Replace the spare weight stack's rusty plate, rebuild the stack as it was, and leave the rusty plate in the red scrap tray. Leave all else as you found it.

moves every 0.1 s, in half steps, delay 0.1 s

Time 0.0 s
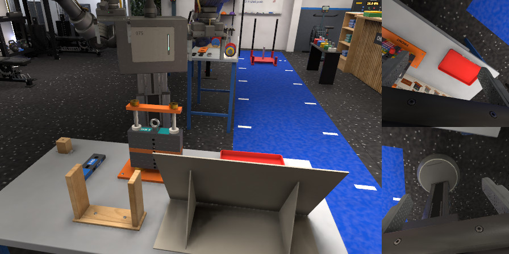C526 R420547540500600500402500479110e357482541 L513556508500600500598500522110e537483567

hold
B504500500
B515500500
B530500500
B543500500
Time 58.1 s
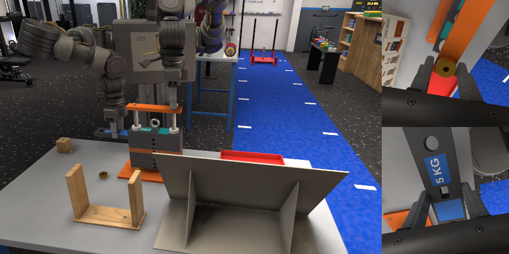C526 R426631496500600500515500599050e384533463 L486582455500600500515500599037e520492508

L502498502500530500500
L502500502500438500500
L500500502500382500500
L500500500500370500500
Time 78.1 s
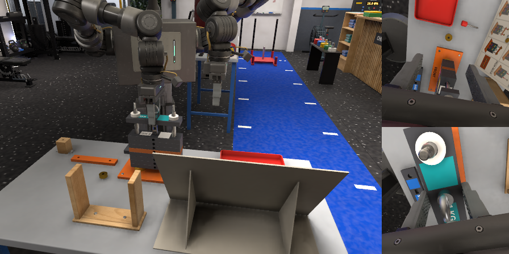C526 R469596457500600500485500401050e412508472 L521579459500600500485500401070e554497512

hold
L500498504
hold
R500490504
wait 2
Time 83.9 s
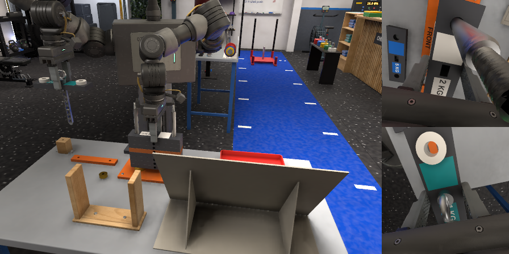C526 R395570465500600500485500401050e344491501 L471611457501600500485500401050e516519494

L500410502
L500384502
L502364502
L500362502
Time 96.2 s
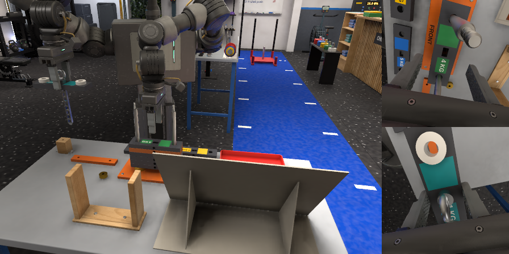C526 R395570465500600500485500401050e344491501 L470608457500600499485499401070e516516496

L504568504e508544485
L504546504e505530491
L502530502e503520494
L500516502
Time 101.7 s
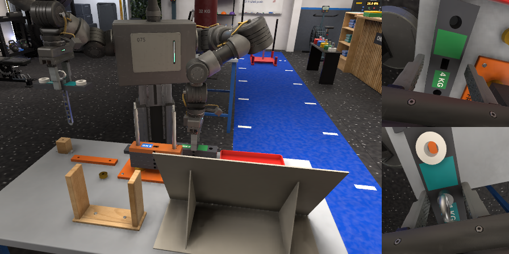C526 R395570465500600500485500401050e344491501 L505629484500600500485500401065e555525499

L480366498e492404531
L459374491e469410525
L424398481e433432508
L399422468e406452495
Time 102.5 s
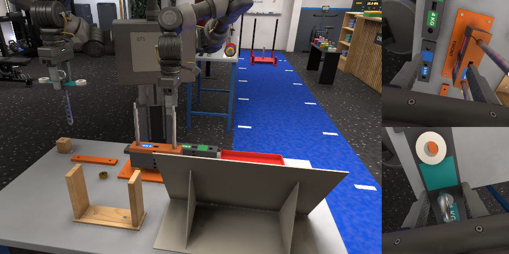C526 R395570466500600500485500401050e344491501 L480593473501600500485500401070e532503502

L461538421e424544477
L481592454498500502500e463568468
L496622481494500501500
L502618496492500503500
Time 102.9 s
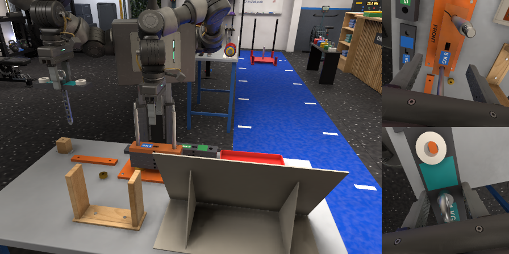C526 R394570466500600500485500401050e344491501 L470601457500600500485500401070e516514496

L504602502
L504578504496500502500
L502552502
L500532504
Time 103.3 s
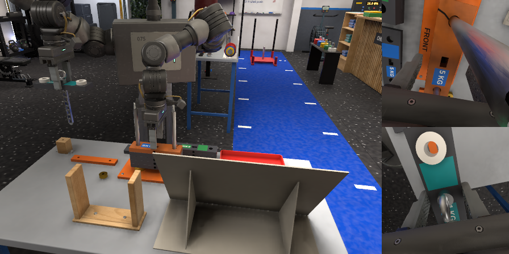C526 R395570466500600500485500401050e344491501 L471620457499600497485497401070e517525492

L502516502
L504508502500500500460
L504502502500500500460
L502500502500500500460
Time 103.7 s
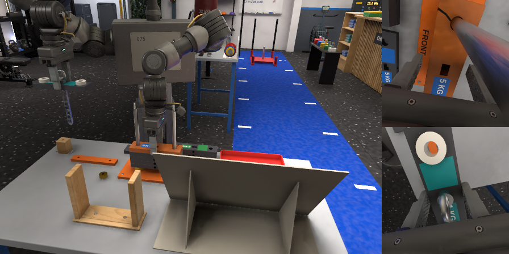C526 R395570466500600500485500401050e344491501 L471624457499600497485497401068e517527492

L500500502498500500460
L500500502498500500490
L500500502500500500490
L500500502500500500490
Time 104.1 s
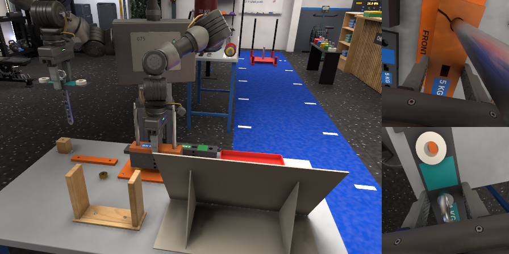C526 R395570466500600500485500401050e344491501 L471624457499600496485496401050e517527492

hold
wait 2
L500490502
L500476502
L500444500
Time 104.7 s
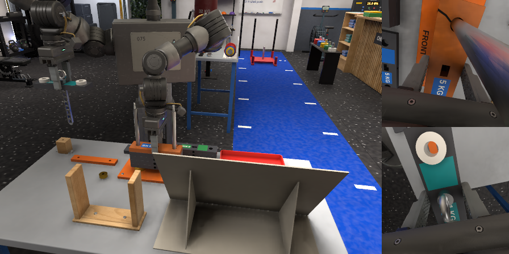C526 R395570466500600500485500401050e344491501 L471624457499600497485497401050e517526492

L500414502500500500500e500438518
L500386504502500500500e495426524
L502376504504500498500e491424529
L502372502e488424531
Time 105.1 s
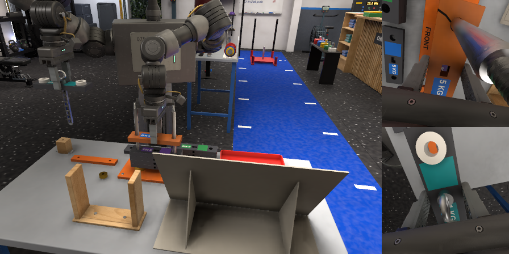C526 R395570466500600500485500401050e344491501 L471608457500600498485498401050e516514496

L502374502502500500500e486424535
L502370502e486426539
L504370504e483428542
L519378514e499430542
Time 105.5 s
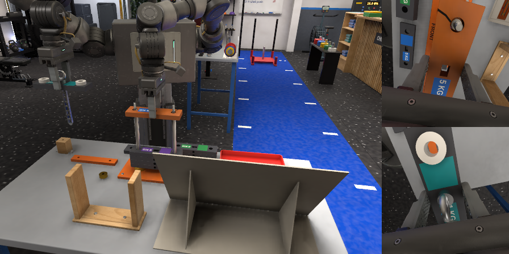C526 R395570465500600500485500401050e344491501 L471584457500600500485500401050e514500503

L537398526e523430545
L566452540e569448534
L589508548500498500500e603476518
L601546548e616504503
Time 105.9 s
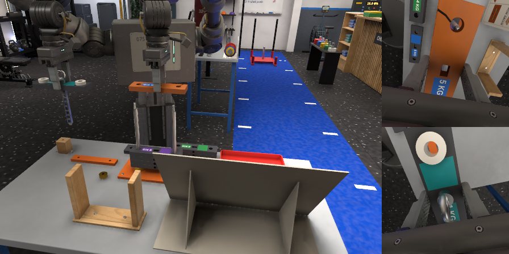C526 R394570466500600500485500401050e344491501 L479570462501600499485499401050e525490510

L602556538e608518502
L600558523e601534497
L599558513e593540498
L598556505e584540502
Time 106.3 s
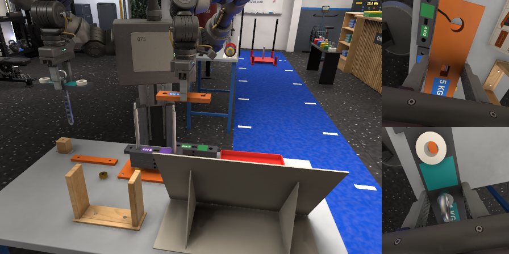C526 R395570465500600500485500401050e344491501 L500583468500600500485500401050e547497509

L600558501500498500500e576536507
L605558500e574538508
L603558500e569538512
L603558500e565538513
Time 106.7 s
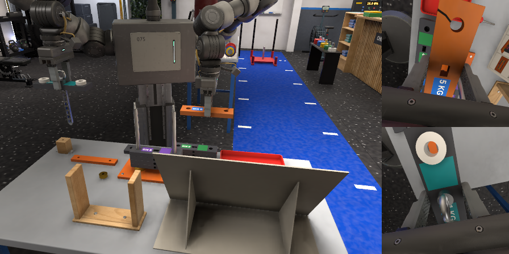C526 R395570465500600500485500401050e344491501 L520596468500600500486500401050e562505511

L601558497e561538515
L601556497e561546515
L601558499e561556515
L597564499e563570515
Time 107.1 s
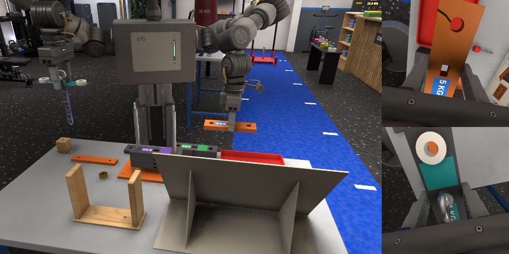C526 R395570465500600500485500401050e344491501 L538608467500600500486500401050e571512513

L589570498e551570512
L566578499500498500500e536570504
L542578501e524572499
L518562502e513556495
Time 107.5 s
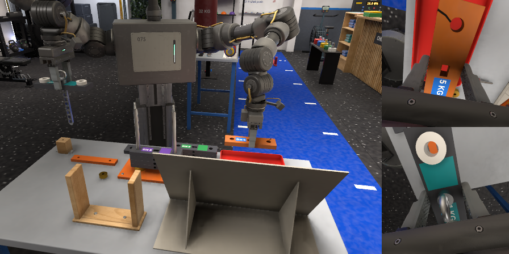C526 R395570465500600500485500401050e344491501 L557626466500600501486501401050e583530515

L504540502e503534494
L498514502e498514496
Le498504498
hold
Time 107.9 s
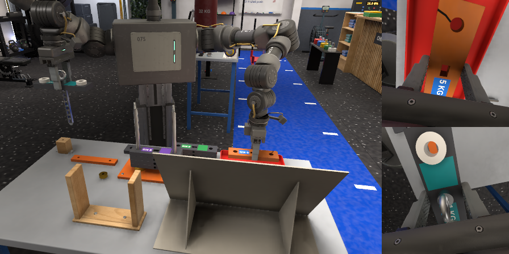C526 R395570465500600500485500401050e344491501 L558635466500600501486501401050e583536514

hold
hold
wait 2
L497490506
hold
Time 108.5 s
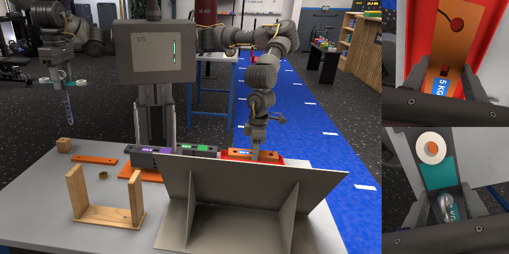C526 R395570465500600500485500401050e344491501 L558635466500600500486501401050e584535514

hold
hold
L500518502
L500542502
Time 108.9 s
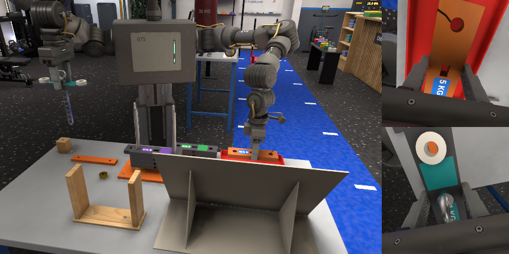C526 R395570466500600500485500401050e344491501 L558636467500600500487500401050e584536514

L500548504
L500538502e497524494
L500526502e498514496
L500516504e500508498
